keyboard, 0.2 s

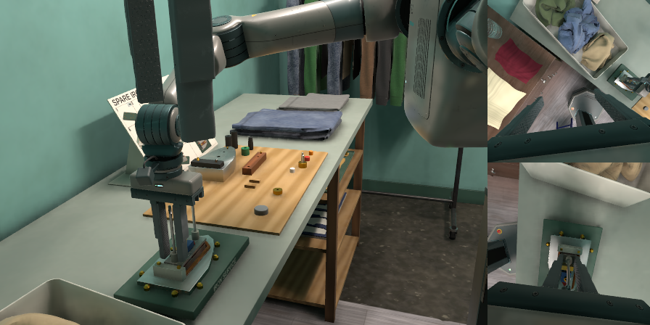R -158 491 821, 0 100 0, -93 0 36, 28. L -66 95 399, 0 100 0, -41 0 91, 128. Base. Camera 565, -2 35 94, 100 4 0

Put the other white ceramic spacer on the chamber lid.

-
